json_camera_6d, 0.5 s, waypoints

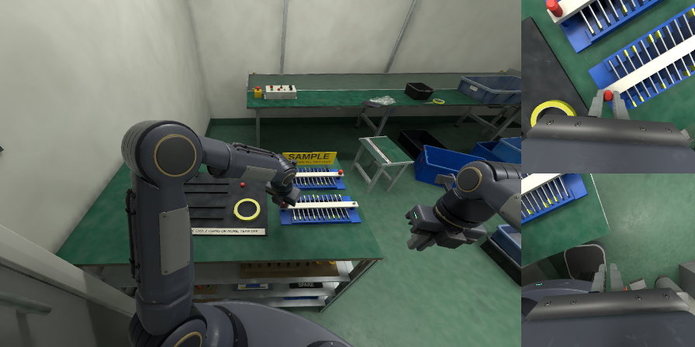R 382 174 470, 0 71 70, 97 17 -17, 8. L 87 111 715, 14 54 83, 83 39 -40, 17. Base. Camera 635, 0 -72 -70
{"right": {"position": [0.382, 0.174, 0.470], "rotation": [0.235, -0.680, 0.695, 0.972, 0.167, -0.165], "gripper": 0.008}, "left": {"position": [0.087, 0.111, 0.715], "rotation": [0.542, -0.744, 0.391, 0.828, 0.393, -0.399], "gripper": 0.017}, "base": [0.000, 0.000, 0.000]}

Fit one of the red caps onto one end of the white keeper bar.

{"right": {"position": [0.382, 0.175, 0.470], "rotation": [0.235, -0.680, 0.695, 0.972, 0.166, -0.166], "gripper": 0.009}, "left": {"position": [0.087, 0.120, 0.724], "rotation": [0.541, -0.744, 0.392, 0.829, 0.393, -0.398], "gripper": 0.000}, "base": [0.000, 0.000, 0.000]}
